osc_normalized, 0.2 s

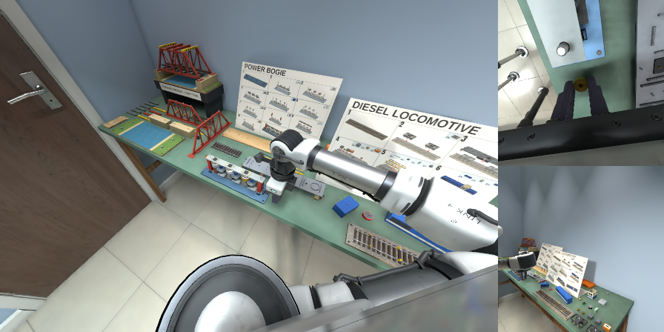R 526 -184 27, -1 -1 -100, 74 -67 0, 21. Base. Camera 247 -19 514, 66 -16 -73, -23 -97 0

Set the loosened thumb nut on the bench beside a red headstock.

[-0.001, -0.004, -0.045, 0.001, 0.003, -0.004, 0.71, 0.000, 0.000, 0.000]
